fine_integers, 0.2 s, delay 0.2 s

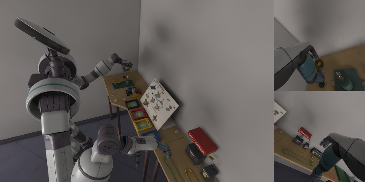R 395 -574 386, 27 -26 -93, 95 -11 30, 119, tips 21 -14 152, 30 130 154, 6 130 155. L 663 592 166, 19 11 -98, -91 -36 -21, 18, tips 24 -31 134, 27 -84 134, 9 -56 79. Base. Camera 200 -827 1019, 30 72 -62, 93 -36 3
39531,-57387,38601,20901,18037,460,11900,2132,-1361,15190,2994,12961,15359,574,13028,15451,66306,59174,16643,-24369,16422,-1342,1832,2419,-3145,13359,2662,-8449,13449,862,-5585,7910,0,0,0

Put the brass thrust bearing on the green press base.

39557,-57385,38585,20900,18040,464,11900,2124,-1353,15192,2996,12954,15362,572,13022,15453,64157,53514,14076,-26116,17563,-155,317,2596,-4702,12742,2853,-7002,12865,865,-5594,7912,-5,10,0
